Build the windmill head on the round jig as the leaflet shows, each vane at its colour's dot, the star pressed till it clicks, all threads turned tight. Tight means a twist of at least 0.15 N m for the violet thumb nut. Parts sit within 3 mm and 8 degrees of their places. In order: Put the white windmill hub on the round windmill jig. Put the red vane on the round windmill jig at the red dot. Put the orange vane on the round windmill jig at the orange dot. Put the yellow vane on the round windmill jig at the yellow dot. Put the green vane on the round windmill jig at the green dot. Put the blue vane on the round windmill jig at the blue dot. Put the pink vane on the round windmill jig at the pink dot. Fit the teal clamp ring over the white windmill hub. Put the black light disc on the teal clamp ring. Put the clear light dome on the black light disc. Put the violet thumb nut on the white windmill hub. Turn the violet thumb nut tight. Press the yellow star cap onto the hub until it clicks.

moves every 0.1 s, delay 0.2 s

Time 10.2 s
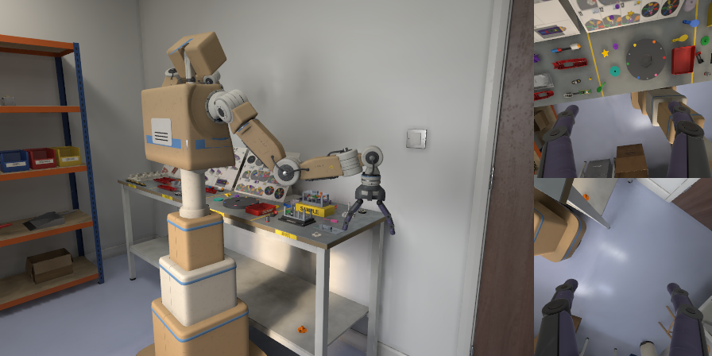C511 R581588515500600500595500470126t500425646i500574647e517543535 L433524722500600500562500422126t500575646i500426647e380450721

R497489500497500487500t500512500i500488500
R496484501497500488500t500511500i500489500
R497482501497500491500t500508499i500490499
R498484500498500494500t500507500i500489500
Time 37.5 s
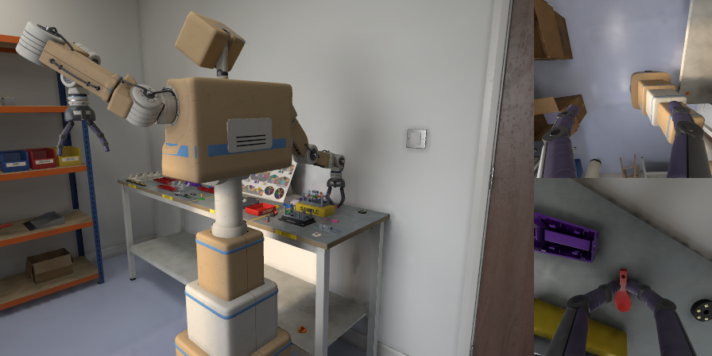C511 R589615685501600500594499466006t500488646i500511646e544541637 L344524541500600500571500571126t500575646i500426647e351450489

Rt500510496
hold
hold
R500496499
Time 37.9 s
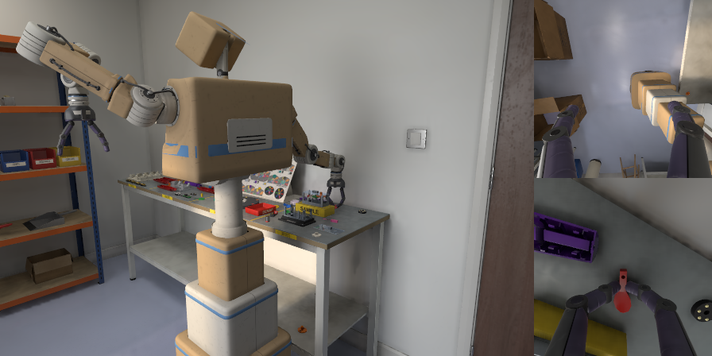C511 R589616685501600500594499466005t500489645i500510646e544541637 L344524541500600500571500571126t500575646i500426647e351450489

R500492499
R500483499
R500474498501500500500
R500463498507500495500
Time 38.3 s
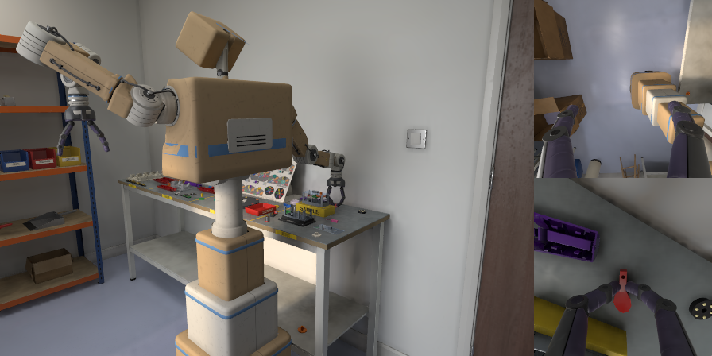C511 R589614685501600500594499466005t500489645i500510646e544542637 L344524541500600500571500571126t500575646i500426647e351450489

R499455497512500489500
R497450496513500489500
R496448497510500491500
R490452499507497494500e496507490
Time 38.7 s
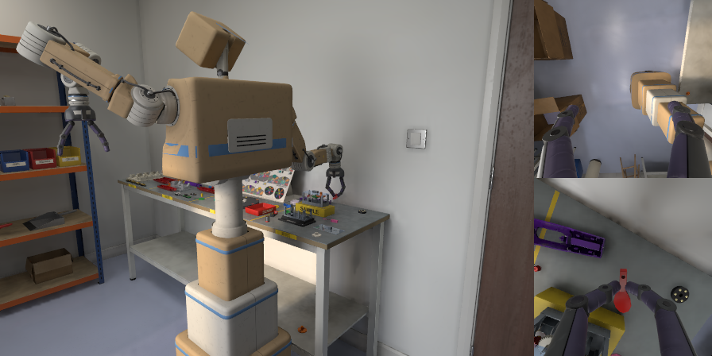C511 R589601685508599509594495466005t500489645i500510646e539548630 L344524542500600500571500571126t500575646i500426647e351450489

R481459501506495495500
R469467503505491496500
R459475504505488496500
R450483504505486496500
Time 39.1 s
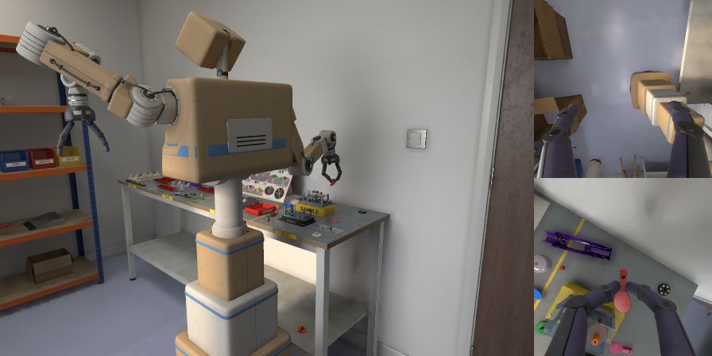C511 R584580686519595523594488469005t500489645i500510646e536553624 L344524541500600500571500571126t500575646i500426647e351450489

R446490505506485496500
R446497505504484498500
R444501506502483499500
R445504506500484500500
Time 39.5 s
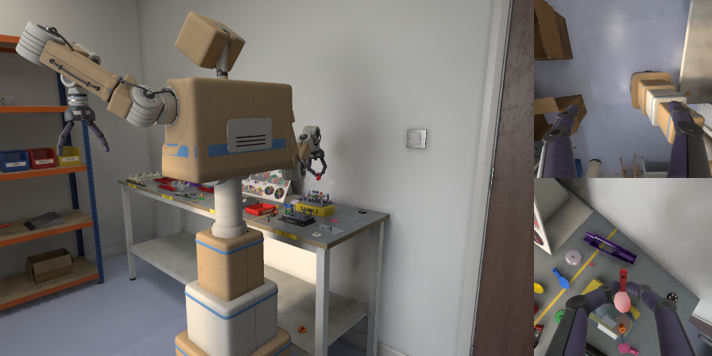C511 R563574689520592533598483488005t500489645i500510646e529557619 L344524541500600500571500571126t500575646i500426647e351450489

R444505507500484501500
R445505507499483502500
R444504507498483502500
R444505507498483501500
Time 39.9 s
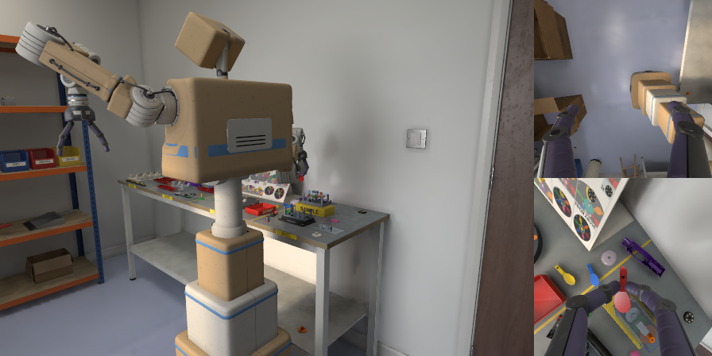C511 R543576692514592537598482507005t500489645i500510646e522560615 L344524541500600500571500571126t500575646i500426647e351450489

R444505507498483501500
R445505507497484502500
R444505507497484502500
R445506507496484501500
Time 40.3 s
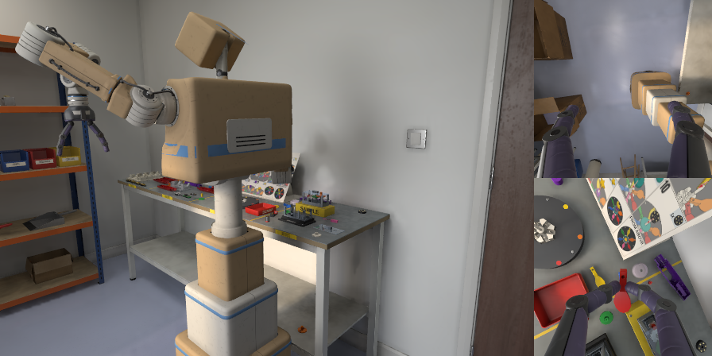C511 R517579696503593536593484534005t500489645i500510646e516560616 L344524541500600500571500571126t500575646i500426647e351450489

R445507507494483500500
R446511507493484499500
R448515507493485499500
R454518506493486499500
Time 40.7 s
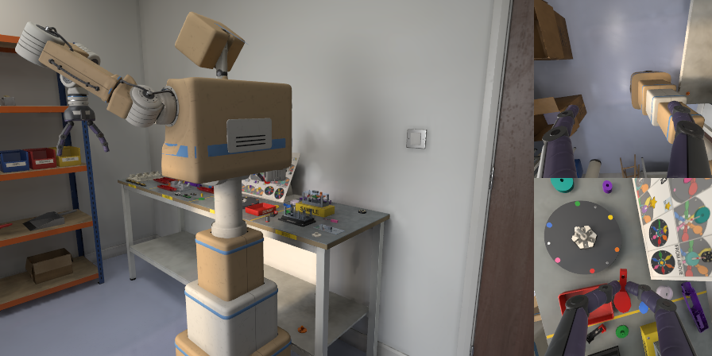C511 R494582699496596529583487555005t500489645i500510646e508558622 L344524541500600500571500571126t500575646i500426647e351450489

R459520505494488499500
R469521504494491498500
R480520503494494498500
R490522502493496498500
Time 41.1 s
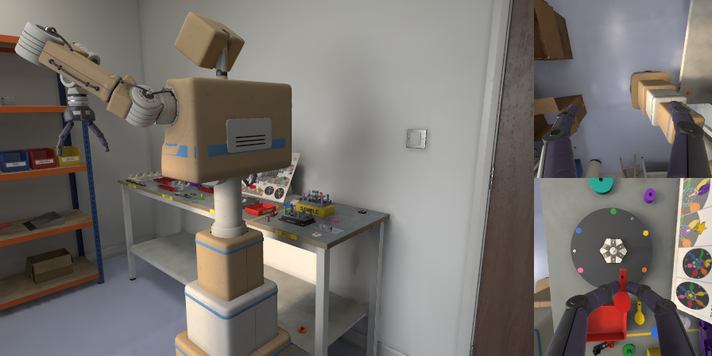C511 R475590702494598518571491570005t500489645i500510646e501554629 L344524541500600500571500571126t500575646i500426647e351450489

R496524501493498498500
R500523501492500498500
R500521500491500497500
R501516500494500498500
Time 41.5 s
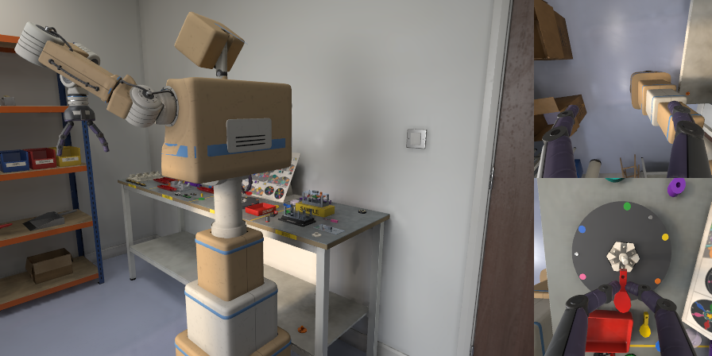C511 R471600702498600508567496574005t500489645i500510646e497551634 L344524541500600500571500571126t500575646i500426647e351450488

R501509500498500499500
R501504499
hold
hold
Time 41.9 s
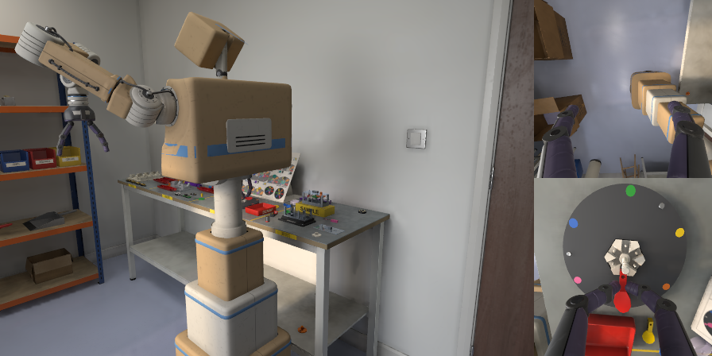C511 R471607703500600500567500574005t500489645i500510646e495548639 L344524541500600500571500571126t500575646i500426647e351450488

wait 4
R501499499
R501500500500501500500
hold
R500500500
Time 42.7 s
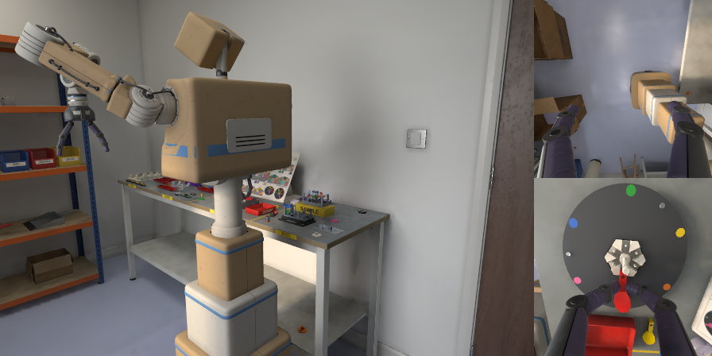C511 R471607702500600500567500574005t500489645i500510646e495548639 L344524541500600500571500571126t500575646i500426647e351450488

R500501500
R501502500
R501502500
R501503499
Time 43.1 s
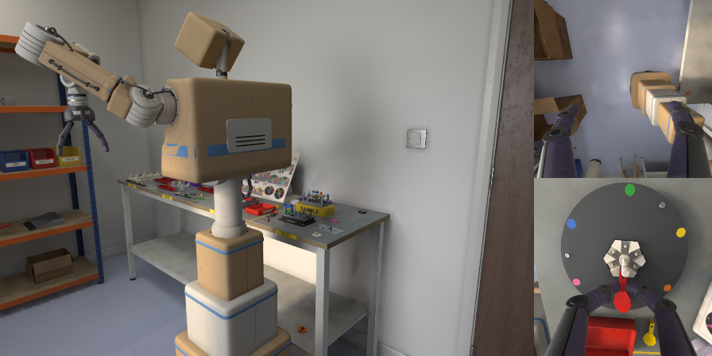C511 R470608703500600500568500573005t500489645i500510646e495547639 L344524541500600500571500571126t500575646i500426647e351450488

R501503499
R501503499
R501502499
R501502499
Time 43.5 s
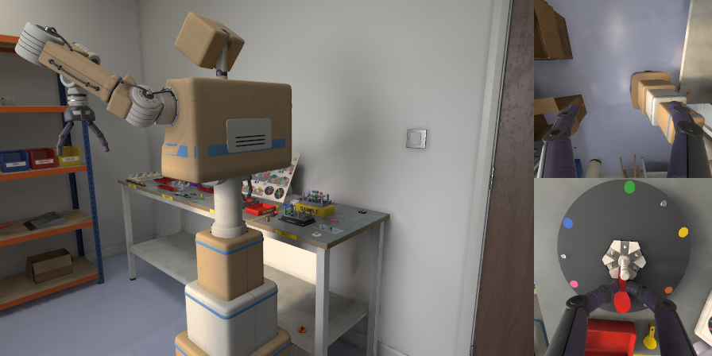C511 R471609703500600500568500573005t500489645i500510646e495547639 L344524541500600500571500571126t500575646i500426647e351450488

R501502499
R500502499
hold
R501500499
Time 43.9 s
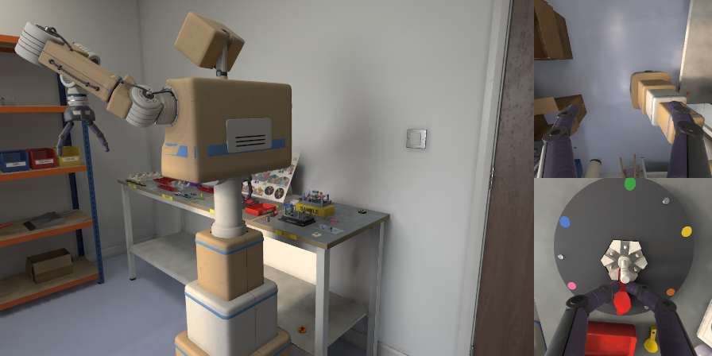C511 R471611703500600500568500573005t500489645i500510646e495547639 L344524541500600500571500571126t500575646i500426647e351450488

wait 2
Rt500505498i500493497
Rt500499500i500499500
Rt500498500i500502500
Rt500496500i500503500
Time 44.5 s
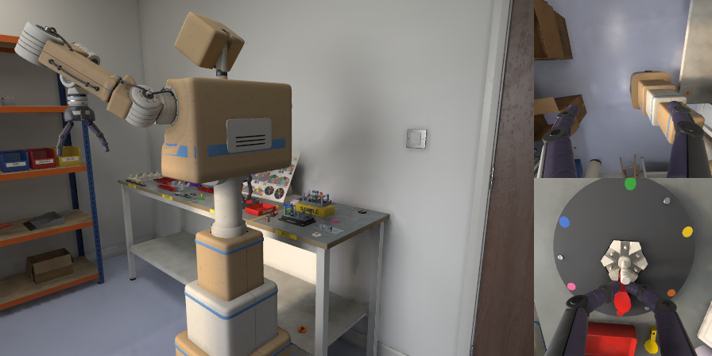C511 R470611703500600500568500573005t500489645i500511646e495547639 L344524541500600500571500571126t500575646i500426647e351450489

Ri500503500
hold
R501500499i500502500
Rt500497501i500503501
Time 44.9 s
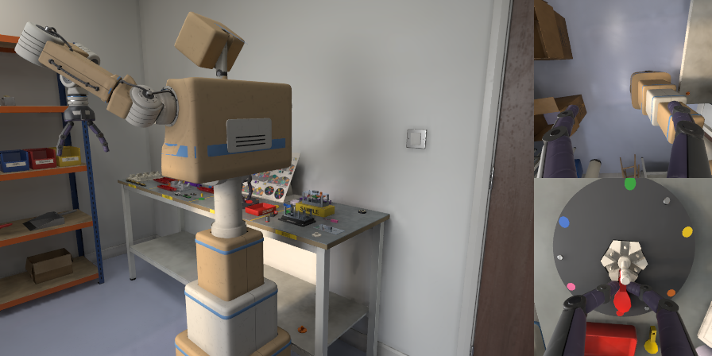C511 R470611703500600500568500573010t500487645i500513646e495547639 L344524541500600500571500571126t500575646i500426647e351450489

R501499499
R501496499
R501490499t500497501i500503501
R501483499t500499500i500501500
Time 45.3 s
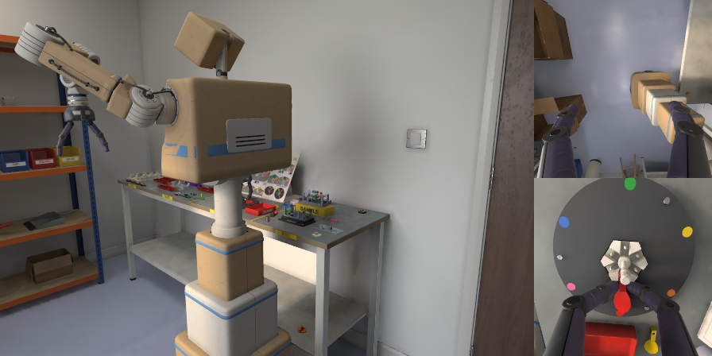C511 R471611703500600500568500573013t500485645i500514646e495547639 L344524541500600500571500571126t500575646i500426647e351450488

R501476499t500499500i500502500
R501469499t500499500
R500464499
R500464499
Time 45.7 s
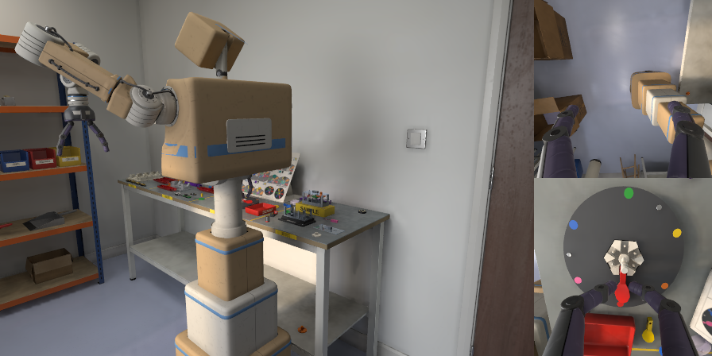C511 R471604703500600500568500573017t500483646i500516646e495548639 L344524541500600500571500571126t500575646i500426647e351450488

R501470499
R501480499
R501489499
R501494500
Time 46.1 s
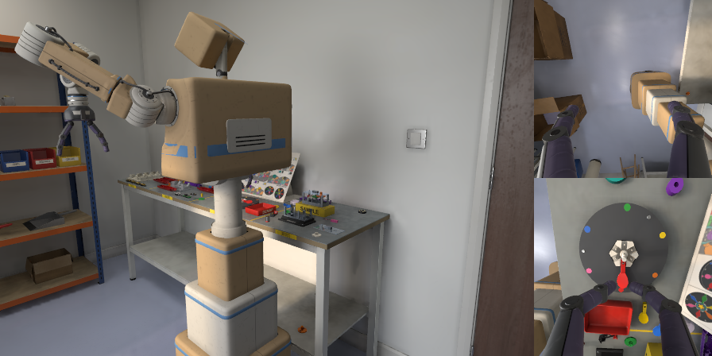C511 R470591703500600501568500573018t500482646i500517646e495547640 L344524541500600500571500571126t500575646i500426647e351450488

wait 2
R501499499
hold
B502500500
B504500500
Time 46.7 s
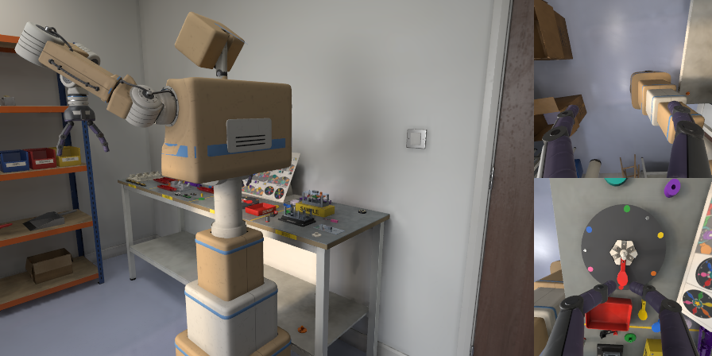C511 R470589703500600500568500573018t500482646i500517646e495546641 L344524541500600500571500571126t500575646i500426647e351450488

B507500500
B509500500
B511500500
B513500500
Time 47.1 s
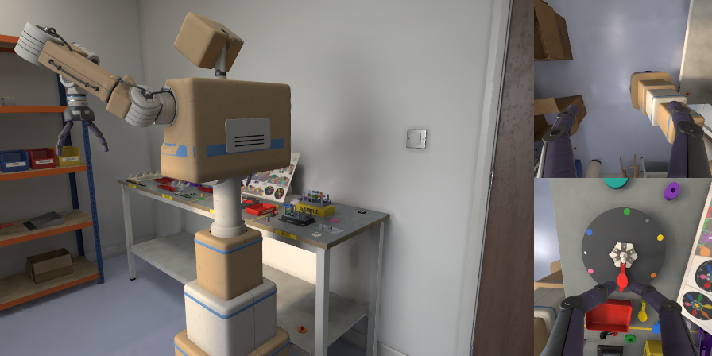C511 R469589704500600500568500573018t500482646i500517646e493546642 L343524542500600500571500571126t500575646i500426647e350450490

B516500500
B518500500
B519500500
B521500500
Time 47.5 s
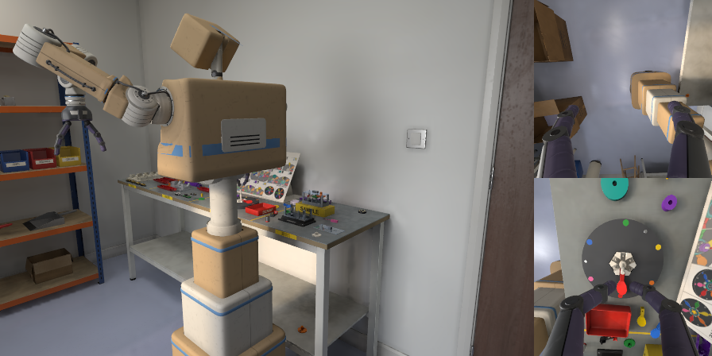C511 R465589708500600500568500573018t500482646i500517646e490546646 L339524547500600500571500571126t500575646i500426647e347450493

B524500500
B527500500
B528500500
B530501500
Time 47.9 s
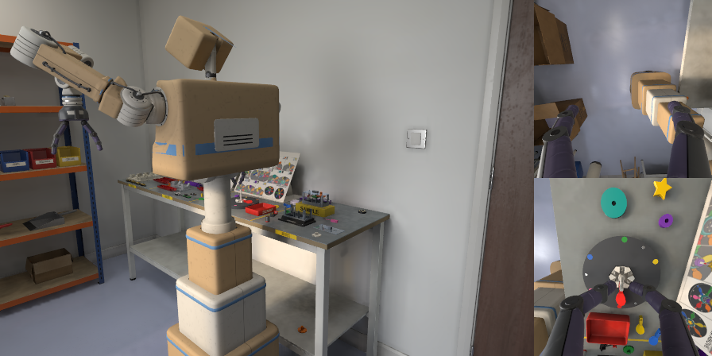C511 R459589715500600500568500573018t500482646i500517646e483546652 L332524553500600500571500571126t500575646i500426647e340450500

B532501501
B533500501
B534500500
B537500500
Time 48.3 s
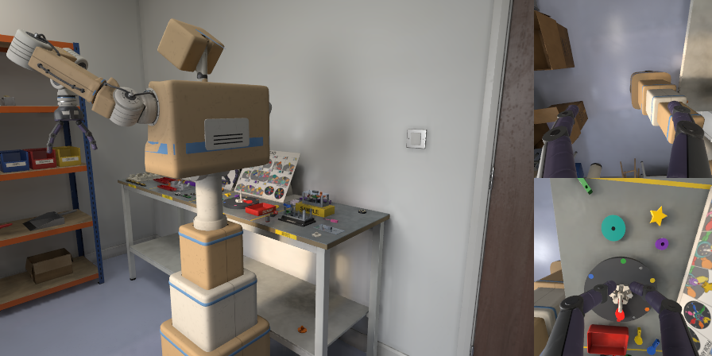C511 R449589724500600500568500574018t500482646i500517646e475546660 L323524562500600500571500571126t500575646i500426647e332450508

B538500500
B540500500
B541500500
B543500500
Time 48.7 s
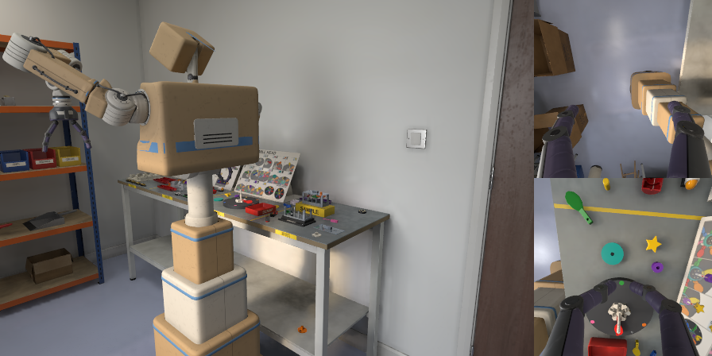C511 R438590734500600500568500574018t500482646i500517646e464546671 L312524573500600500571500571126t500575646i500426647e321450518

B544500500
B545500500
B546500501
B547501501
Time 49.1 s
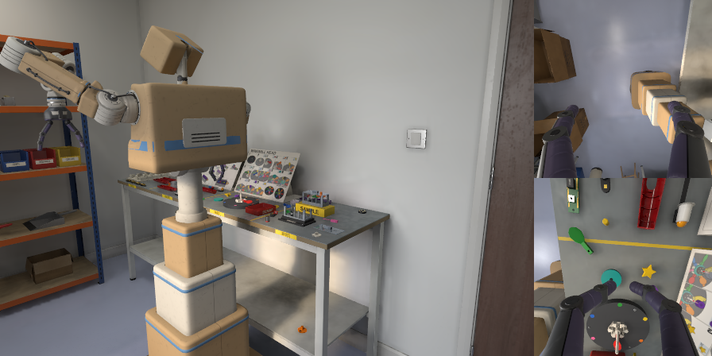C511 R426590747500600500568500573018t500482646i500517646e452546683 L300524585500600500571500571126t500575646i500426647e309450530

B549501500
B549500500
B550500500
B550500500
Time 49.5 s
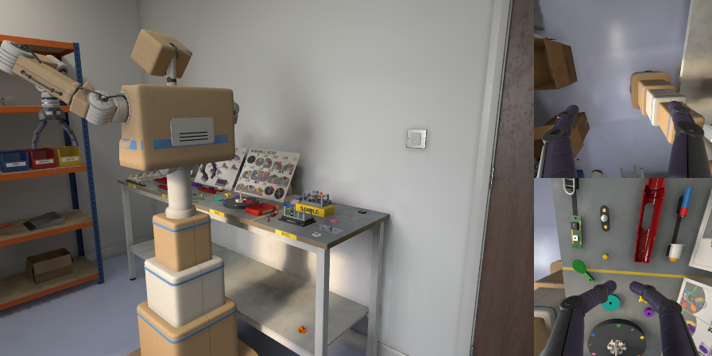C511 R412589760500600500568500574018t500482646i500517646e438546696 L286524598500600500571500571126t500575646i500426647e295450544

B552500500
B550500500
B551501500
B550501501
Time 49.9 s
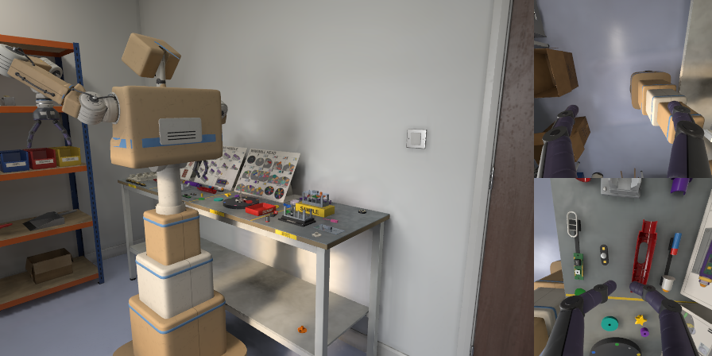C511 R397590775500600500568500574018t500482646i500517646e423546711 L271524613500600500570500571126t500575646i500426647e281450558

B551500501
B551500500
B552500500
B551500500
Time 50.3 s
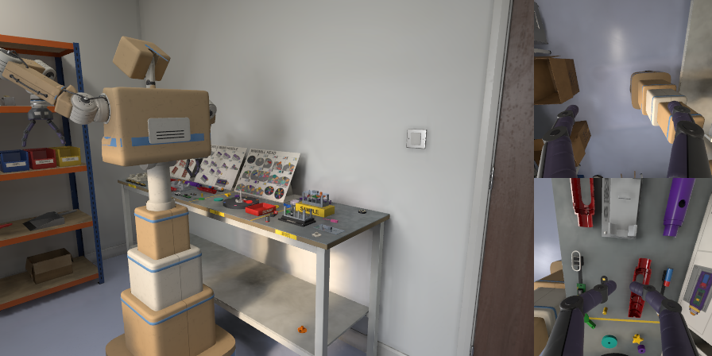C511 R382589789500600500568500574018t500482646i500517646e408546726 L256524627500600500570500571126t500575646i500426647e266450573

B551500500
B549500500
B550500501
B549500501
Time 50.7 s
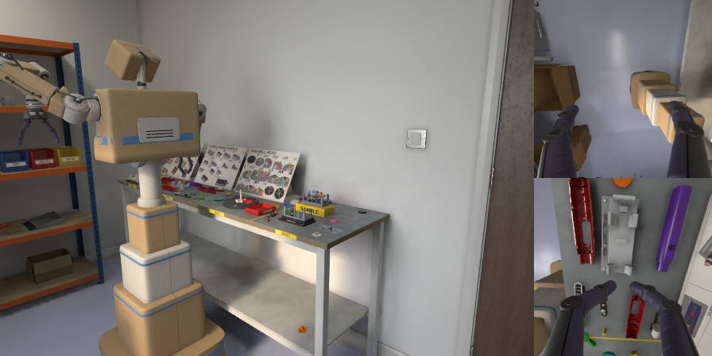C511 R367590805500600500568500574018t500482646i500517646e393546741 L241525642500600500570500571126t500575646i500426647e250450588

B549501500
B548501500
B546500500
B546500500
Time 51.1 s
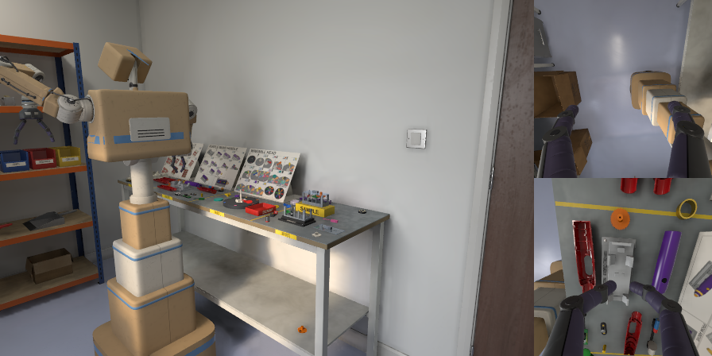C511 R352590819500600500568500574018t500482646i500517646e378546755 L226524656500600500570500571126t500575646i500426647e236450602

B544500500
B543500500
B542500500
B541500500
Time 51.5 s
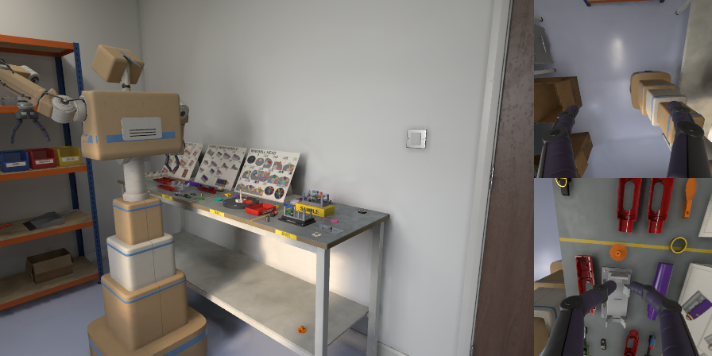C511 R339589832500600500567500574018t500482646i500517646e365546768 L213524669500600500570500571126t500575646i500426647e222450615

B538500501
B538500501
B536501500
B535501500
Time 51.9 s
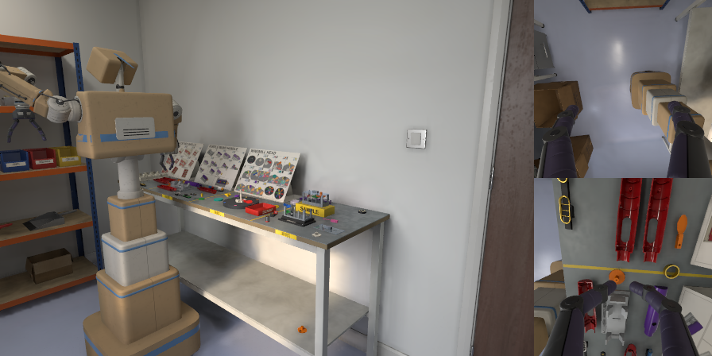C511 R327590843500600500567500574018t500482646i500517646e353546780 L201524681500600500570500571126t500575646i500426647e211450627

B533500500
B532500500
B529500500
B527500500
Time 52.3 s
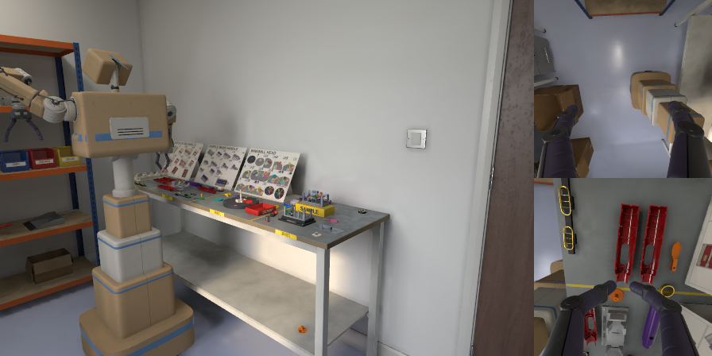C511 R316590853500600500567500574018t500482646i500517646e342546790 L191525691500600500570500571126t500575646i500426647e200450637

B524500500
B524500500
B521500500
B518500500
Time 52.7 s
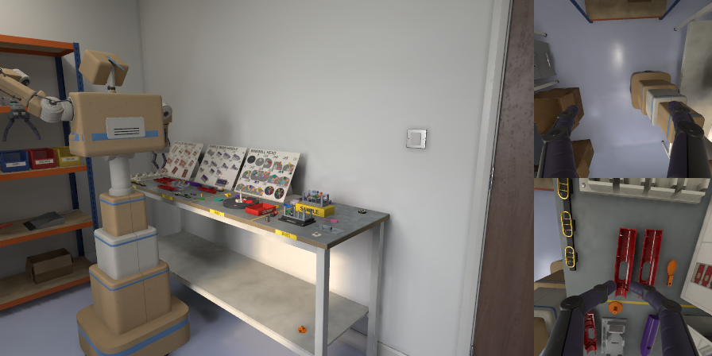C511 R309589861500600500567500574018t500482646i500517646e334546798 L183524698500600500570500571126t500575646i500426647e192450644

B517500500
B515500500
B512500500
B510500500
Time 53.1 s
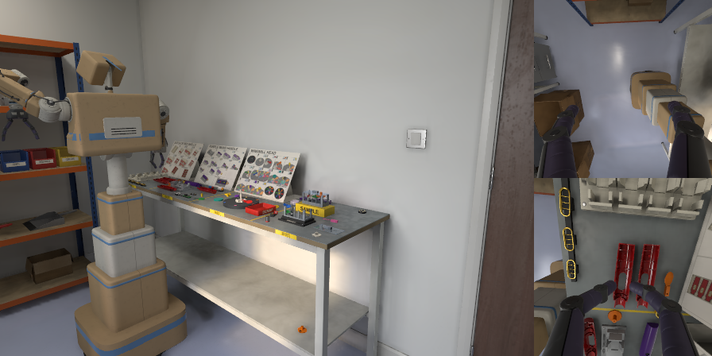C511 R304589866500600500567500574018t500482646i500517646e328546804 L178524703500600500570500571126t500575646i500426647e186450650

B508500500
B506500500
hold
hold
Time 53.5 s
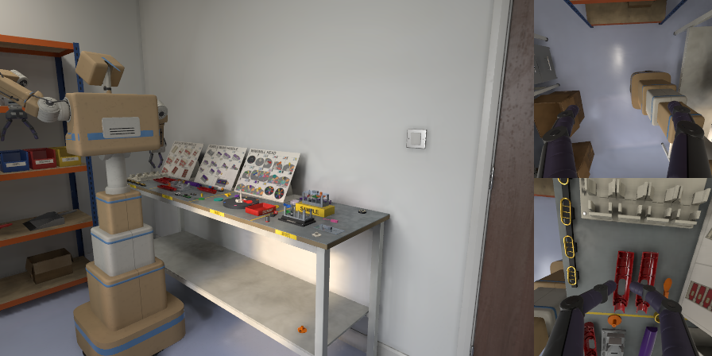C511 R300590869500600500567500574018t500482646i500517646e325546807 L175524706500600500570500571126t500575646i500426647e183450653

hold
R507499501
R514500504
R526500509498499502500
